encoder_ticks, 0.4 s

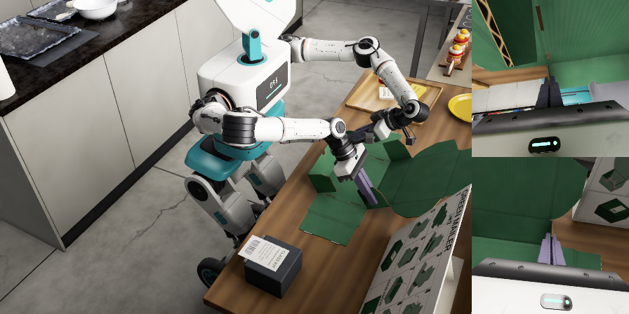R joints 122 33 -125 109 -104 55 -102, 566 -146 871, 55 3 -84, 5 -100 0, 2. L joints 99 11 -114 57 -34 113 -132, 389 90 878, -77 -4 -64, 6 -100 0, 2. Torso joints 240. Base. Camera 833 -1143 1869, -47 61 -63, 83 55 -8
3435,2422,622,3291,861,2674,891,2,3175,2173,752,2695,1662,3330,547,2,240,0,0,2048

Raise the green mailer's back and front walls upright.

3433,2430,623,3312,824,2675,922,0,3166,2149,723,2648,1690,3355,522,30,240,0,0,2048
